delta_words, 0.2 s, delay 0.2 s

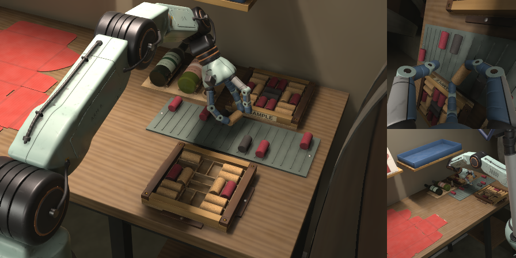R 142 844 1131, 50 77 -40, -59 64 49, 57, tips 0 -35 146, 32 20 147, -31 20 147. Base. Camera 915, 2 62 78, 100 -3 0

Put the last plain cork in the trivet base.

R left 45 up 3 near 61 tipaway 1 cw 17 tipleft 3 close 4t500500500i497498499m502498499 B500500500
